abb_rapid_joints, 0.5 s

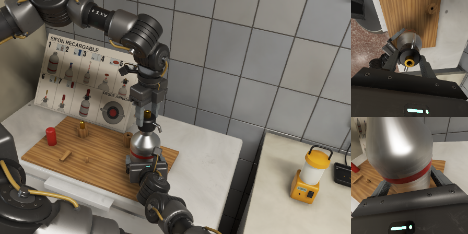R joints 59 37 -98 106 10 -18 -118, 562 -24 76, 56 77 -31, 81 -59 0, 96. L joints 116 -10 -116 68 -70 36 83, 562 -25 243, 0 0 -100, 100 7 0, 53. Torso joints 774. Base. Camera -7 -607 842, 62 52 -58, 69 -72 10
T_ROB_R: MoveAbsJ [58.6,36.6,-97.9,105.6,10.0,-18.2,-117.6], vmax, fine, tool0;
T_ROB_R: g_MoveTo 95.9;
T_ROB_L: MoveAbsJ [116.3,-10.1,-116.4,68.2,-70.4,35.5,82.6], vmax, fine, tool0;
T_ROB_L: g_MoveTo 53.5;
Set_torso [773.8];
Set_base [0.0,0.0,0.0];

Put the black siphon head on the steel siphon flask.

T_ROB_R: MoveAbsJ [58.6,36.6,-97.9,105.5,10.0,-18.1,-117.5], vmax, fine, tool0;
T_ROB_R: g_MoveTo 86.0;
T_ROB_L: MoveAbsJ [117.4,-10.5,-119.1,69.5,-66.9,37.1,68.3], vmax, fine, tool0;
T_ROB_L: g_MoveTo 45.4;
